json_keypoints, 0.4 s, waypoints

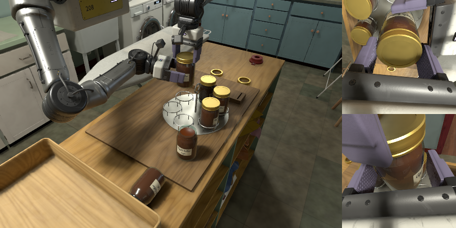R 434 27 233, 90 42 -15, 42 -91 0, 87. L 445 33 297, -1 0 -100, -100 -7 1, 69. Base. Camera 837 -653 658, -43 65 -62, 83 56 0
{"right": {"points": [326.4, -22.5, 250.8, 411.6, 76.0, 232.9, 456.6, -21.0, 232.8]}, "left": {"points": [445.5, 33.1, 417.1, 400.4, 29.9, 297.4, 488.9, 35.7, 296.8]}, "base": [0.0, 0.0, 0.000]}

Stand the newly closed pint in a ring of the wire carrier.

{"right": {"points": [300.8, -78.5, 250.4, 385.8, 20.1, 232.5, 430.9, -76.9, 232.4]}, "left": {"points": [483.7, 37.6, 418.6, 446.6, 27.4, 298.6, 520.6, 48.0, 298.5]}}
